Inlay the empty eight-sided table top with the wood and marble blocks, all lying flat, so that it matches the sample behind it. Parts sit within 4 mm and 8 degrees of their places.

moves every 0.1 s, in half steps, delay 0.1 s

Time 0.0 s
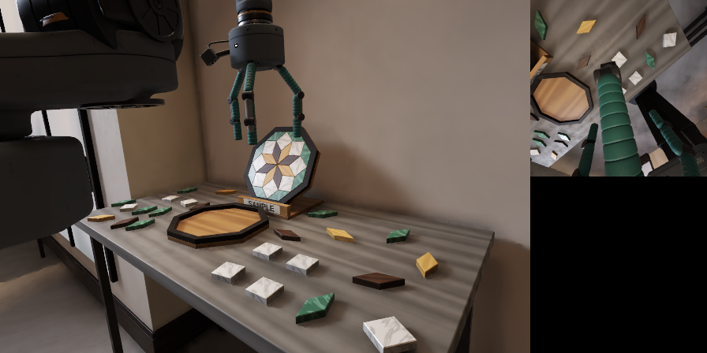C512 R499517394500600500572500431128e478412349

hold
R500504500
R500518500e500518500
R500534500e499536498
R500546500e500544500
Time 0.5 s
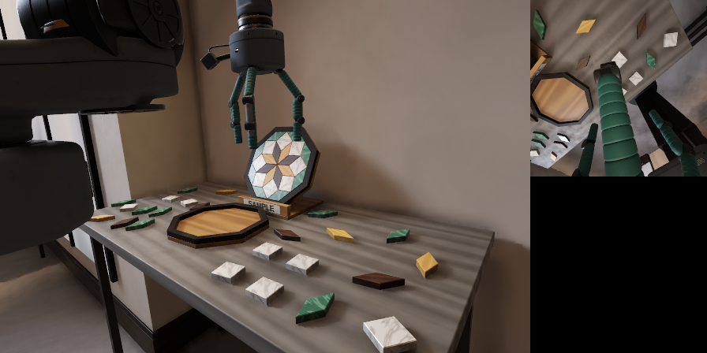C512 R499521394500600500572500431128e478416349

R500552500e503544505
R500550500e502542504
R500542500e500540500
R500536500e499540498
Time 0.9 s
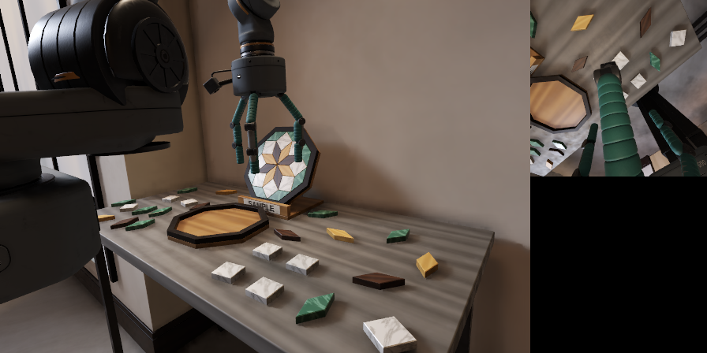C512 R499532394500600499572500431128e478426350

R500538500e499540498
R500534500e498540496
R500520500e497530495
hold
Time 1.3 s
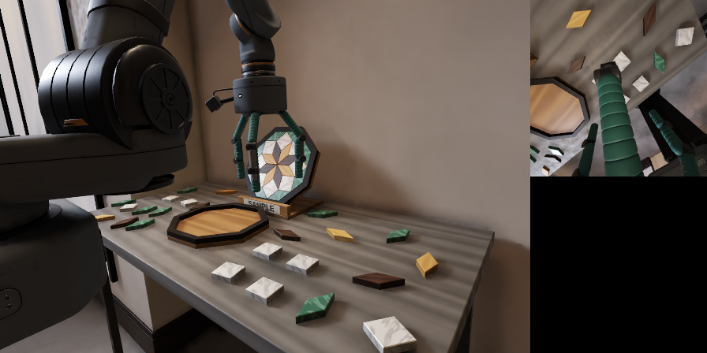C512 R499538394500600500572500431128e478434349

hold
hold
hold
hold
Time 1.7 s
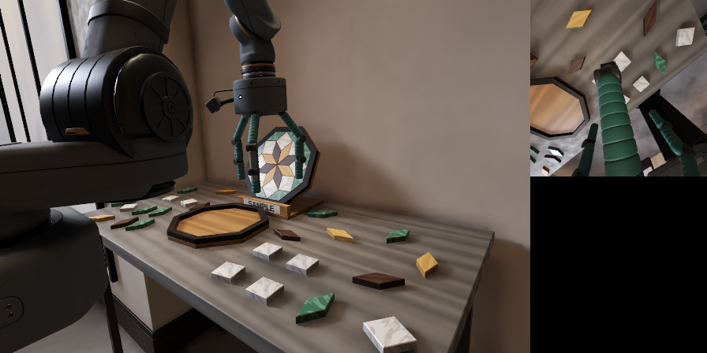C512 R499538394500600500572500431128e478434349

R504490489500500500460
R510480475500500500460
R519486453500502500460
R530500432500504500460
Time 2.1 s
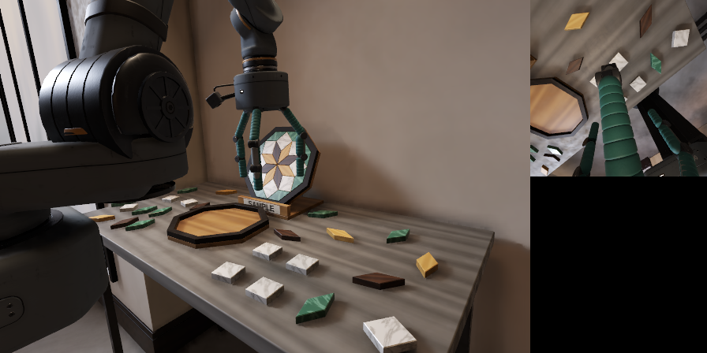C512 R501535389500600500572500430116e478432344

R537518420500506500460
R539532415500506500460
R537546416500504500460
R533556422500504500466
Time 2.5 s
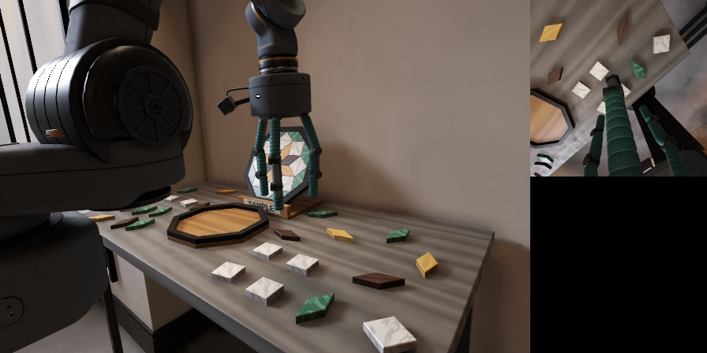C512 R509542371500600500569501428081e481432334

R530566430499506498500
R529574440
R522578454500504500500
R517576465500506500500
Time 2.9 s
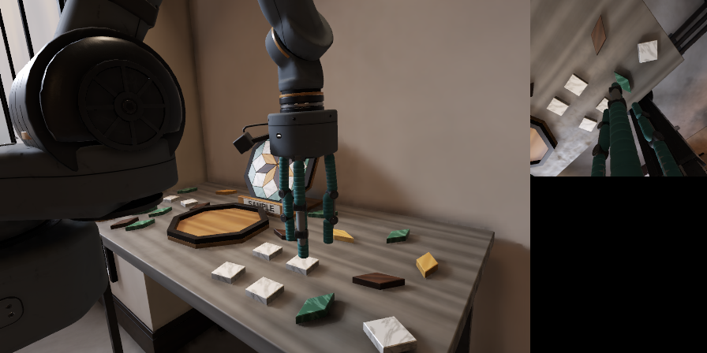C512 R515558358499600500567501425056e490436334

R510566480499506498500
R504552489499504498500
R501532497
R499518498500502500500
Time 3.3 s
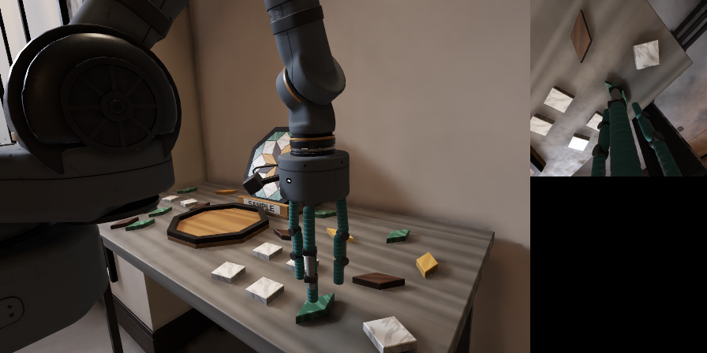C512 R516570355500600500564500423056e498442338

hold
R500502500
hold
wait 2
R498514501502504499500
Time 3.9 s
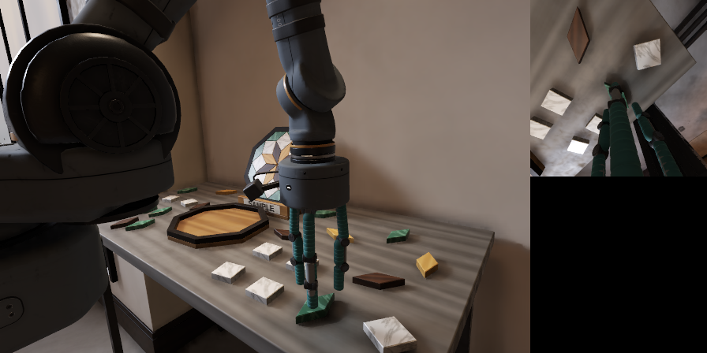C512 R516571354500600500564500423056e499442339

R498528501502506499500
R498530501500504500500
R500522500
R500512500
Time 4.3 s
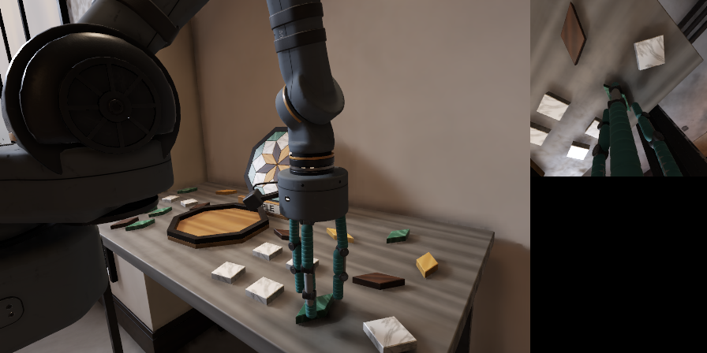C512 R516576355500600500561500421056e502446342

hold
hold
R500500500500502500483
R500502500
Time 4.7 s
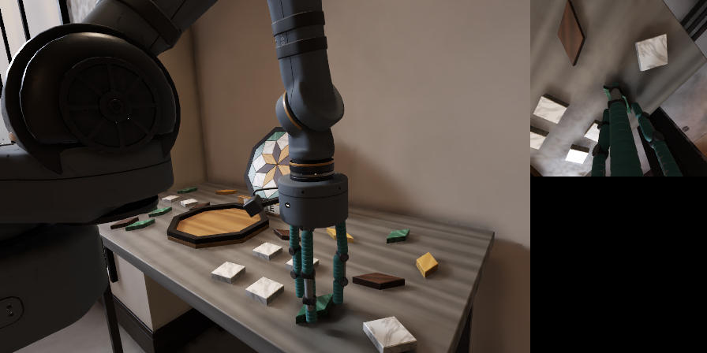C512 R516577355500600500561500421056e502446342

hold
hold
hold
hold
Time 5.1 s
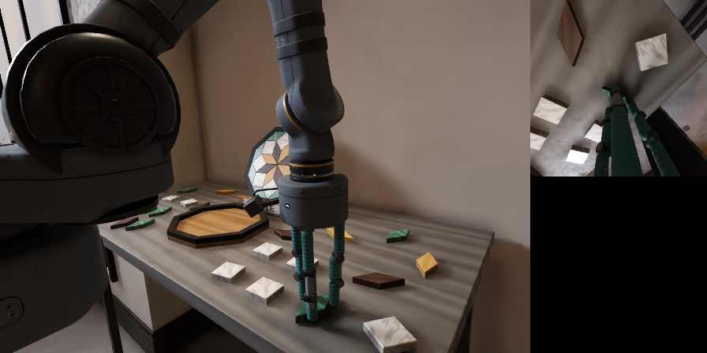C512 R516577355500600500561500420042e503447343

R500500500500500500497
R500500500500500500497
R500500500500500500497
hold
R501498502
R499484507
R497468517
R487462542
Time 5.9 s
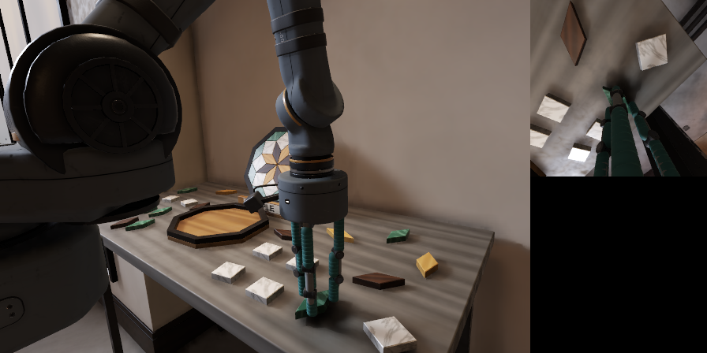C512 R516574356500600500561500420042e500444342

R479466568500502500500
R470474590500504500500
R463480598500504500500
R457486600500504500500e464504555
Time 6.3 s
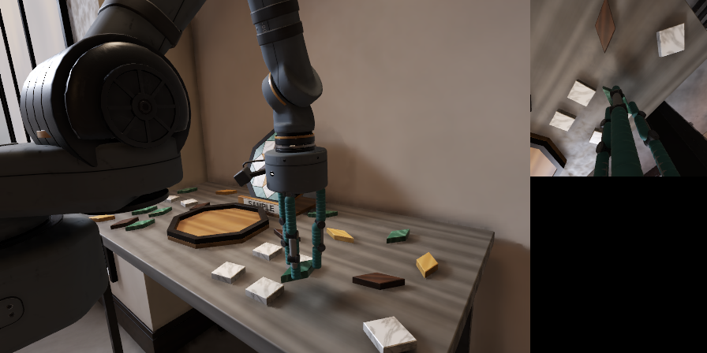C512 R510567374500600500559500419042e492442351

R455490600500504500500
R452492599
R452494599502502499500
R449496598503504501500
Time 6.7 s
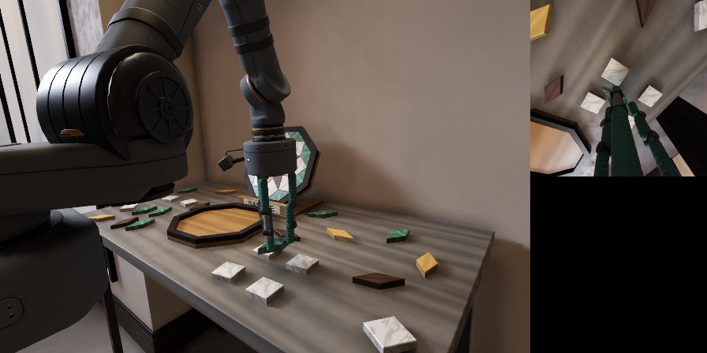C512 R499566396501600499557499418041e485444365

R446496595503504501500
R445500593500504500500
R445502593500504500500
R444504587
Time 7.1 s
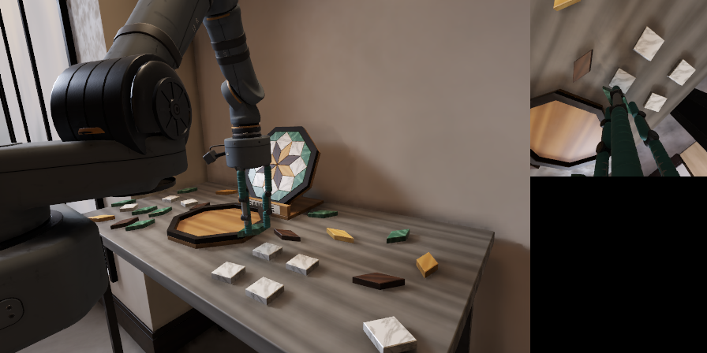C512 R488566416500600499554499416041e477447379

R445504575503502501500
R454506558502504499500
R465508543502504499500
R477510527
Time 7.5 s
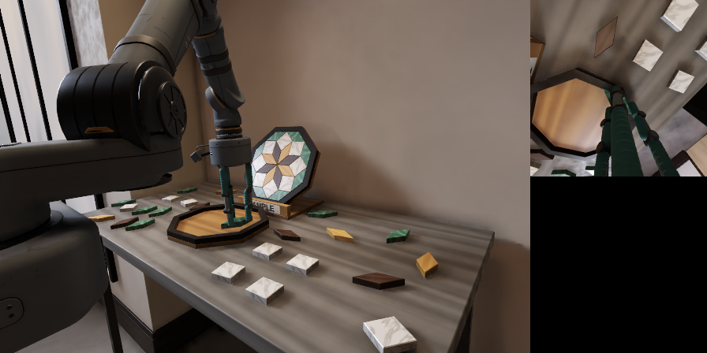C512 R477567430501600499552499414041e470452389

R488510512
hold
hold
hold
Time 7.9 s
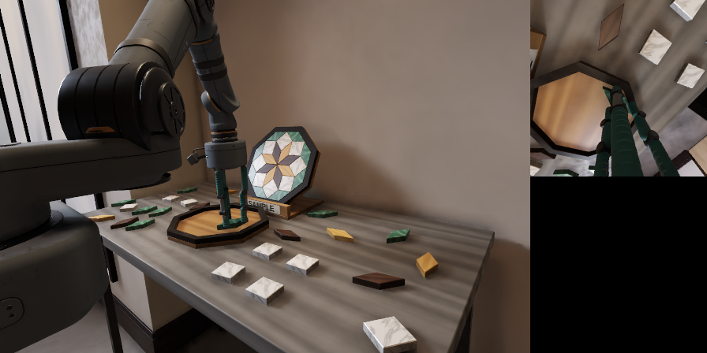C512 R476568431501600500552499414041e469452390

R500500500
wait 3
R504502500500504500500
R507506501
R505508502
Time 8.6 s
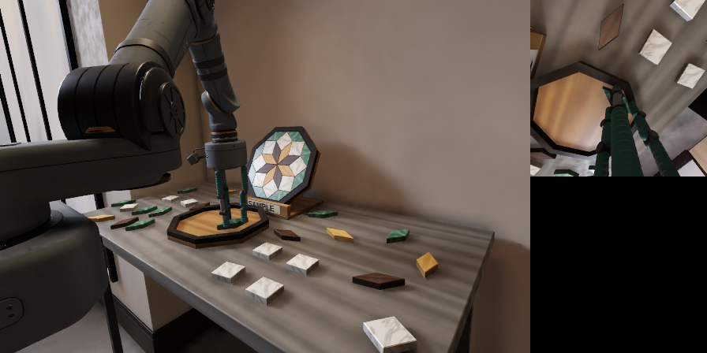C512 R476569431501600500550500414041e470453391

R503508501
R500508500
R499510498
R499510498
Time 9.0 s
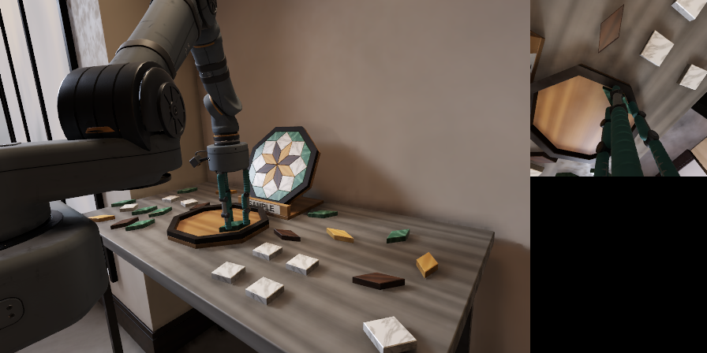C512 R477571432501600500550500414041e470454392

R500508500
R500506500
R500506500
hold
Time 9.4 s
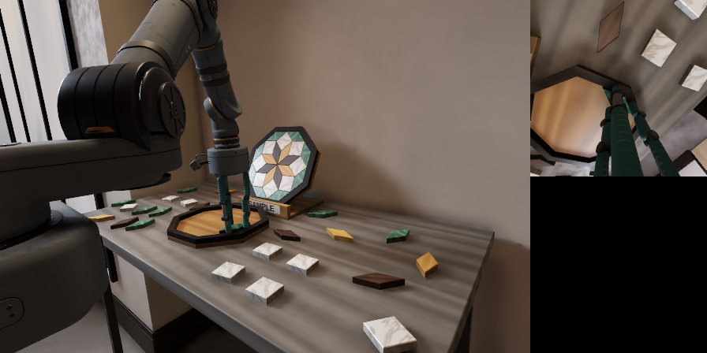C512 R477573431501600500550500414041e470455392

hold
hold
R500500500500500500509
hold
hold
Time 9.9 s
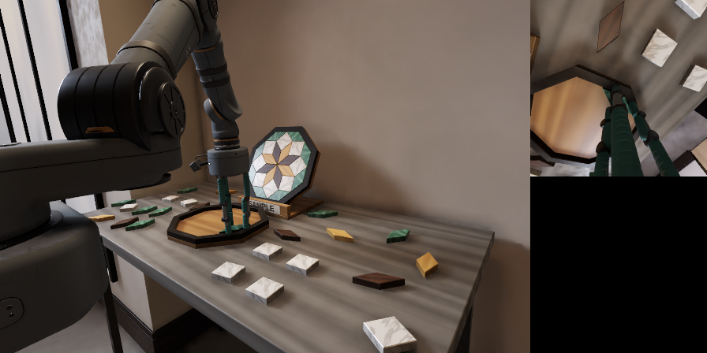C512 R477573431501600500550500414043e470455392

hold
hold
hold
R504490500500498500473
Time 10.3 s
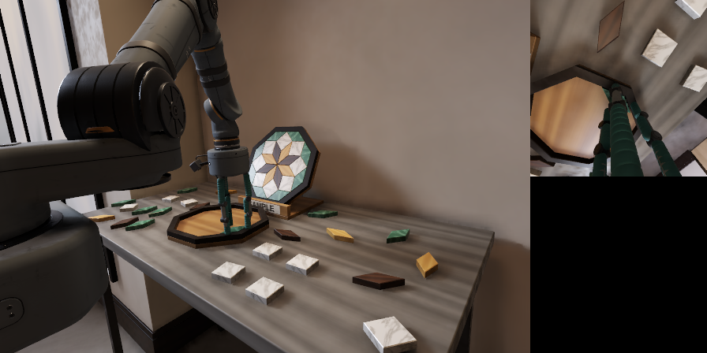C512 R477573431501600500550500414051e470455392

R509480500500494500500
R524478504500482500500
R540480505500470500500
R553484508500464500500
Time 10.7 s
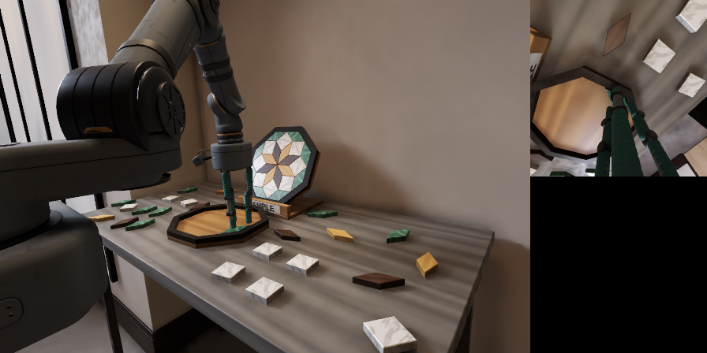C512 R482569432500600500561500421029e473454390

R560486509502462499500
R562490508502462499500
R562494508502462499500
R562496510504462498500
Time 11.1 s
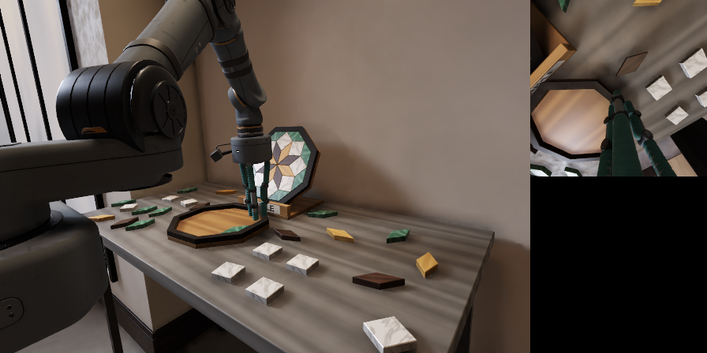C512 R495566434500600501581501442024e480456389

R562496510506464499500
R562496510506464499500
R562498510507462497500
R562498510509462496500
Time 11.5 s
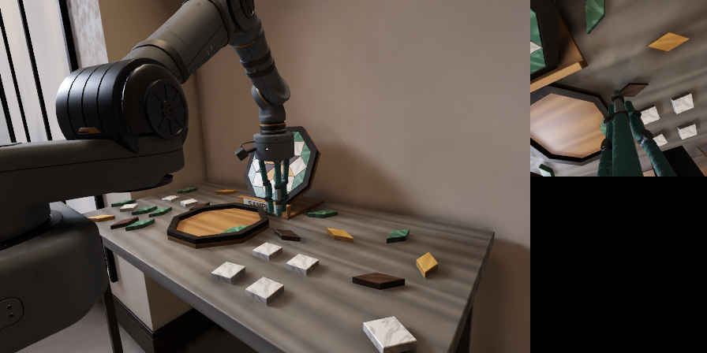C512 R509566436500600506594502467024e488459388

R560498509509464496500
R550498507507472497500
R537500507507478497500
R530500508507482497500
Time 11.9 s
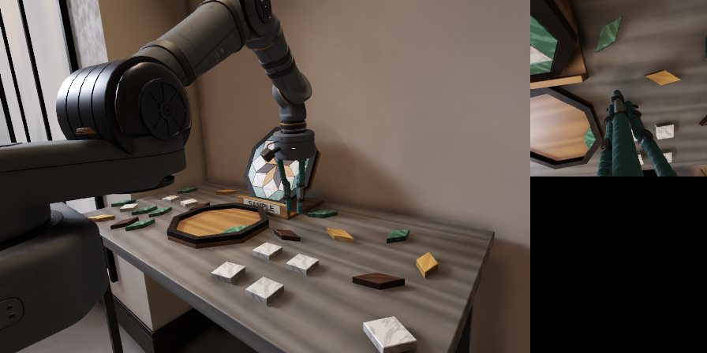C512 R519566438500599511599501489024e494462386

R532500507507482497500
R531500505508482498500
R531502505507482497500
R531500505507482497500
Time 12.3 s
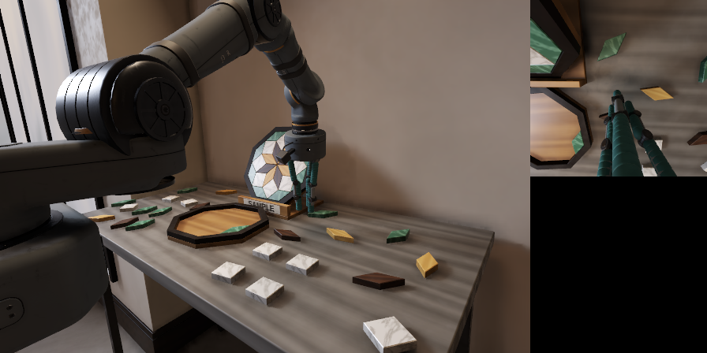C512 R526566439500599517600499503024e498464384

R529500506507482497500
R529502504509482496500
R527502505509482496500
R527500505509482496500
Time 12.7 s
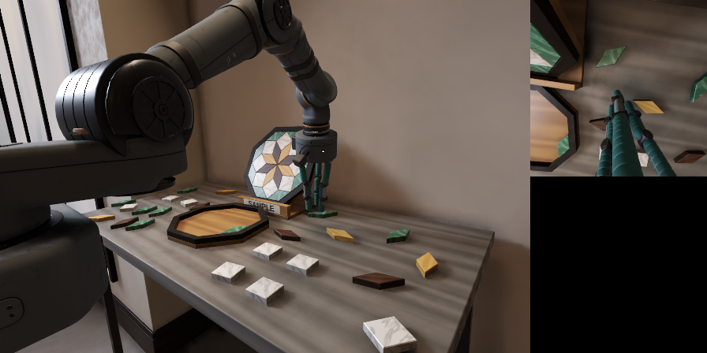C512 R533566440500597523599496517024e502466381

R525502506509482496500
R522502505511482495500
R515502504511482495500
R515502504511484495500
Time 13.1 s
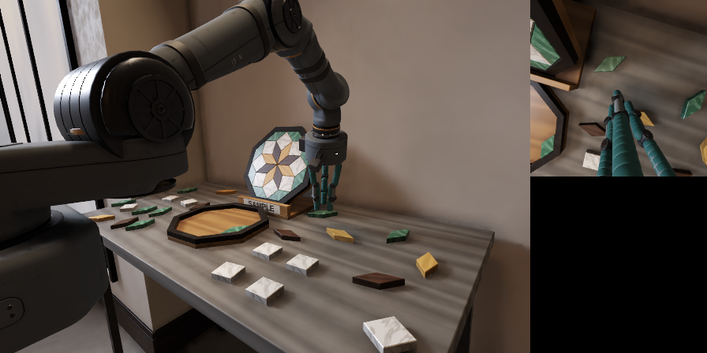C512 R537566441500596530595491530024e505468378

R513504505511484495500
R511504504511486495500
R507506501509488496500
hold
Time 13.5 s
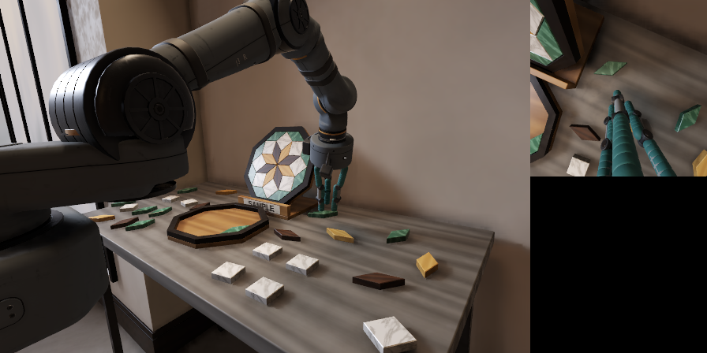C512 R540567442500593536591485539024e507469375

hold
hold
hold
B500501500
B500510500
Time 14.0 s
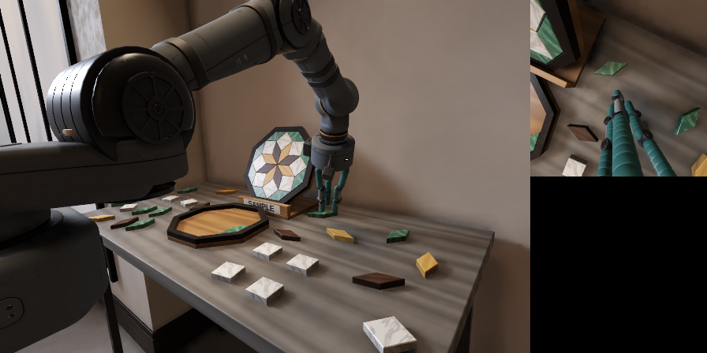C512 R540567442500593537591484540024e507469375

B500524500
B499537500
B499539500
B500531500
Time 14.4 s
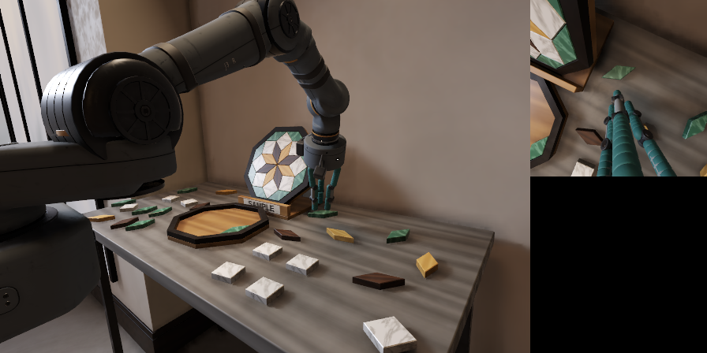C512 R531568450500593537591485540024e498469384

B500515500
hold
hold
hold
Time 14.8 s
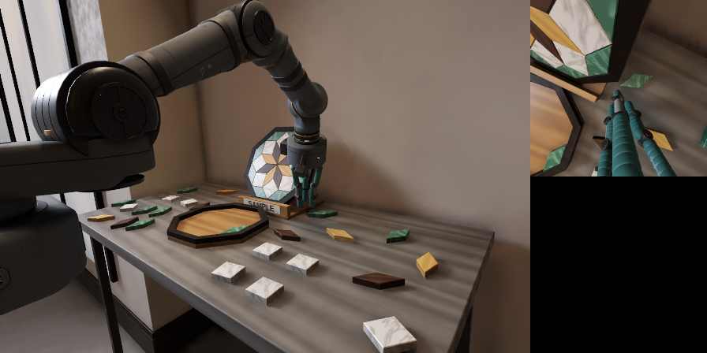C512 R527568454500593537591484539024e495469387

hold
hold
hold
hold
